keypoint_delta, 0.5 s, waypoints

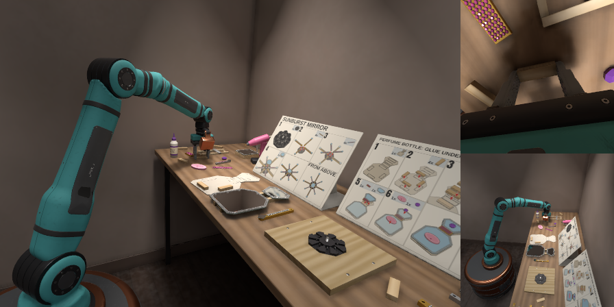R -131 393 1315, 0 100 0, 92 0 40, 59. Base. Camera 408, 1 27 96, 100 -6 0

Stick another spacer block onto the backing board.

R505453478510501504490501499 B500500500
